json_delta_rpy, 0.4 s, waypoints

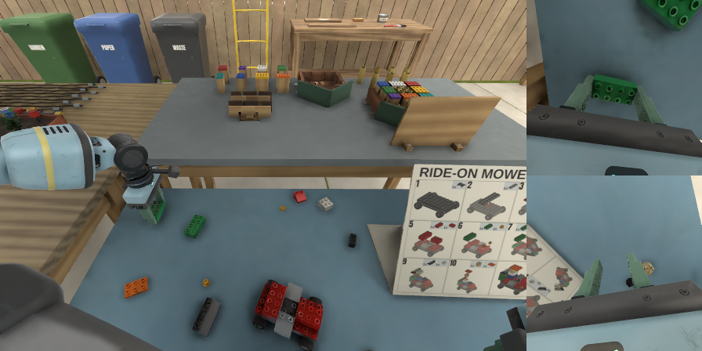R 359 -281 862, 0 -1 -100, -100 3 0, 41. L 484 458 775, 0 0 -100, -94 -33 0, 63. Base. Head 20 43. Camera 199 28 1298, 69 25 -68, 34 -94 0

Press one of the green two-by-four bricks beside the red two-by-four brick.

{"right": {"position": {"x": -0.3, "y": 0.7, "z": 0.1}, "rotation": {"roll": 0.0, "pitch": -0.3, "yaw": -0.1}}, "left": {"position": {"x": -35.3, "y": -108.4, "z": 30.0}, "rotation": {"roll": 0.0, "pitch": 0.0, "yaw": -6.2}, "grip": 0.48}, "base": {"forward": 0.5, "left": 0.5, "turn_left": 0.0}}
